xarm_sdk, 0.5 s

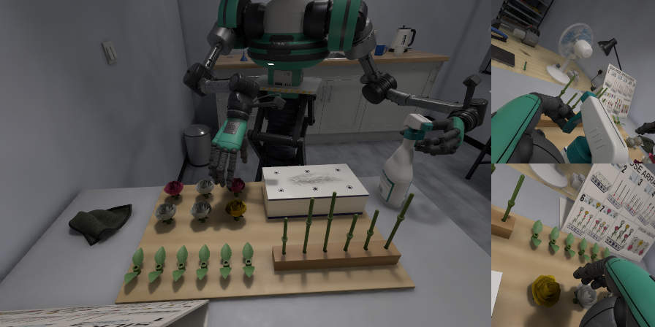R 550 18 922, 0 0 -100, 100 0 0, 96, tips 15 -12 123, 21 106 124, 4 106 125, -13 107 122, -28 104 102. L 341 437 991, 26 -92 -28, -96 -26 -5, 67, tips 16 -6 124, 23 -90 125, 6 -88 124, -10 -41 63, -22 -39 57. Base. Camera 1004 245 1272, -77 -34 -54, -38 92 -3
right.set_servo_cartesian([549.5, 18.2, 921.8, -179.9, 0.0, 90.0])
right.set_gripper_position(850)
right.move_thumb(14.9, -12.0, 123.1)
right.move_index(21.1, 105.6, 124.2)
right.move_middle(3.9, 106.3, 125.3)
right.move_ring(-12.6, 106.7, 121.6)
right.move_little(-28.2, 104.3, 102.2)
left.set_servo_cartesian([341.3, 437.3, 991.1, -170.3, -73.5, -84.3])
left.set_gripper_position(597)
left.move_thumb(15.6, -6.5, 124.1)
left.move_index(23.2, -90.2, 125.0)
left.move_middle(6.4, -87.5, 124.5)
left.move_ring(-9.7, -40.6, 62.6)
left.move_little(-21.7, -39.1, 56.6)
base.move(0.0, 0.0, 0.0)

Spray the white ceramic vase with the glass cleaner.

right.set_servo_cartesian([549.4, 18.1, 922.0, -180.0, 0.0, 90.0])
left.set_servo_cartesian([344.2, 437.1, 987.9, -170.2, -73.5, -84.4])
left.set_gripper_position(601)
left.move_thumb(14.6, -5.5, 124.1)
left.move_index(24.4, -88.5, 125.3)
left.move_middle(6.6, -88.2, 125.5)
left.move_ring(-9.7, -40.5, 65.7)
left.move_little(-20.7, -39.1, 58.6)
